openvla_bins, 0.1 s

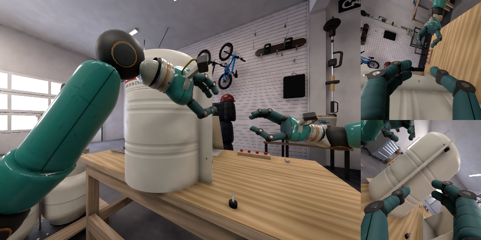R 268 8 431, -95 -21 25, 31 -80 51, 40, tips 0 -29 145, 12 28 147, -12 28 147. L 87 -54 335, 78 21 59, 0 94 -34, 34, tips 0 26 146, 12 -25 147, -12 -25 146. Base. Head 1 0. Camera 858, 0 -100 0

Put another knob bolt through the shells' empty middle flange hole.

136 142 123 123 138 130 80 128 128 128 128 128 128 128 128 128 131 139 126 110 133 144 68 128 128 128 128 128 128 128 128 128 128 128 128 128 128
